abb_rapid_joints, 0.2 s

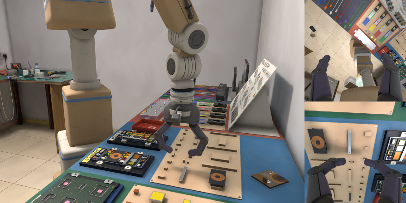R joints -2 78 -55 90 -33 -11 -47, 146 -544 843, 0 0 -100, -73 69 0, 41, tips 0 -30 130, 0 28 130. L joints 133 1 -116 81 -73 46 -103, 397 99 1287, 0 0 -100, 0 -100 0, 126, tips 0 75 146, 0 -74 147. Torso joints 685. Base. Camera -168 -1044 1145, 41 88 -26, 91 -42 0
T_ROB_R: MoveAbsJ [-1.6,78.3,-54.8,89.7,-33.5,-11.3,-47.0], vmax, fine, tool0;
T_ROB_R: g_MoveTo 41.2;
T_ROB_R: Set_thumb [0.0,-29.7,129.9];
T_ROB_R: Set_index [0.0,28.1,130.3];
T_ROB_L: MoveAbsJ [133.5,1.3,-116.0,81.2,-73.3,46.5,-103.3], vmax, fine, tool0;
T_ROB_L: g_MoveTo 126.1;
T_ROB_L: Set_thumb [0.0,74.6,146.0];
T_ROB_L: Set_index [0.0,-74.0,146.6];
Set_torso [685.3];
Set_base [0.0,0.0,0.0];

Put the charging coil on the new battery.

T_ROB_R: MoveAbsJ [2.0,76.8,-54.1,76.9,-36.7,-2.9,-54.1], vmax, fine, tool0;
T_ROB_R: g_MoveTo 41.3;
T_ROB_R: Set_index [0.0,28.3,130.3];
Set_base [0.1,0.0,0.0];
